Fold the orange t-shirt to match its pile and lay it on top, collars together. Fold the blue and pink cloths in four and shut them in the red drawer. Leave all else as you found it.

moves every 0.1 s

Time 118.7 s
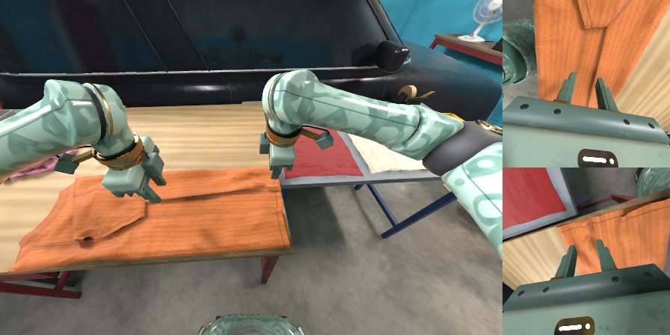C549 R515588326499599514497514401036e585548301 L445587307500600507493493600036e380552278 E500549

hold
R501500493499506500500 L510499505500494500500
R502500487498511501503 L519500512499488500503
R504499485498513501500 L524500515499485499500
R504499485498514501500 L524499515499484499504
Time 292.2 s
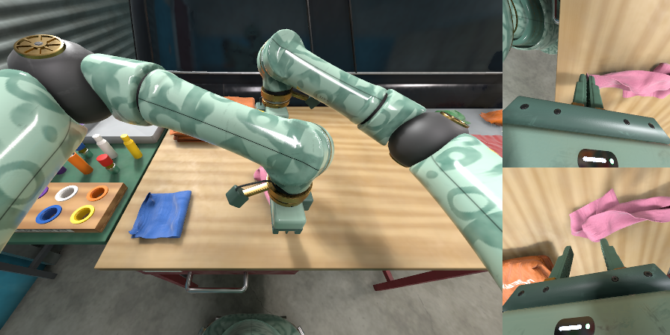C549 R514583345500600500505500400050e571546305 L514594290500600500501500600003e445523305 E500549

R502504505500485500500
R502503505500484500500
R502504504500484500500
R502503504500485500500
R502504504500485500500
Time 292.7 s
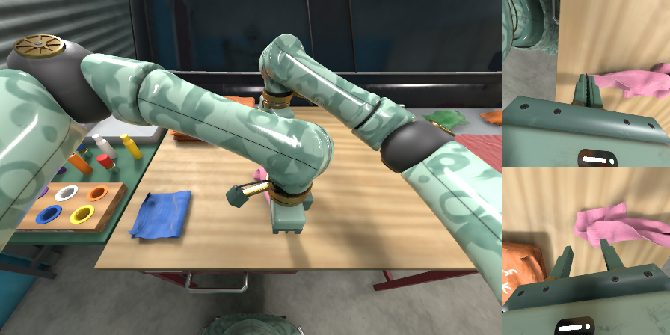C549 R515585348500600500532500405050e570550304 L514594290500600500501500600003e445523305 E500549

R502504505500485500500e495511498
R502503505500485500500
R502503504500485500500
R501503504501485500500e500500500
R502504504501485500500
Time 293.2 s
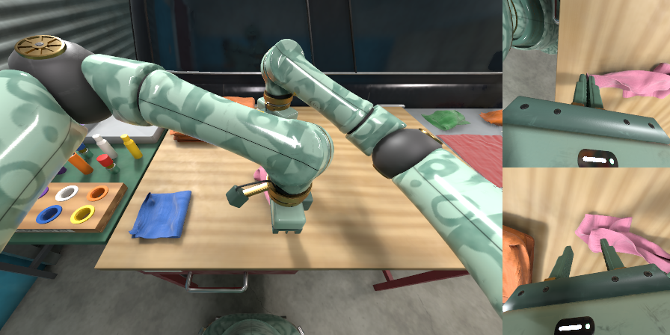C549 R516587351500600500557500418050e568554304 L514594290500600500501500600003e445523305 E500549

R503504505500485500500
R502504504500484500500
R501504503500484500500
R501504503500485500503
R501505502500485500500
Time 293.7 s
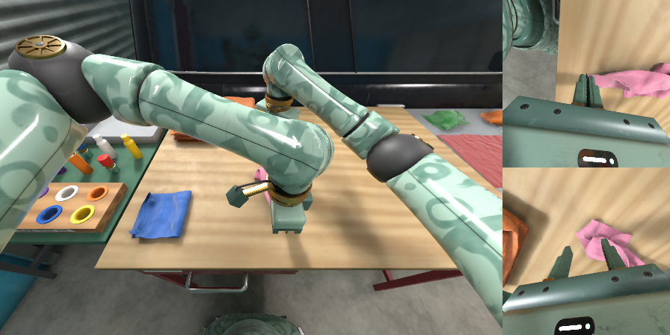C549 R517590353500600499578500437053e566556304 L514594290500600500501500600003e445523305 E500549

R501505502501485500500
R501505502501485500500
R502504502500485500500
R502505502500485500500
R501505502500485500504e500501500
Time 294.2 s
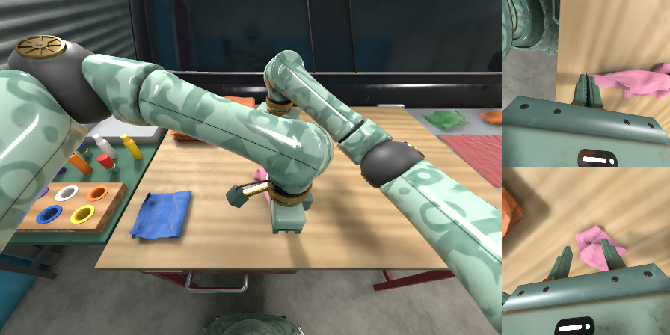C549 R518593354500600500592500461053e565560303 L514594290500600500501500600003e445523305 E500549

R501505502500485500500
R502504502500485500500
R501504502500485500500
R501504502501485500503
R501505502501485500500
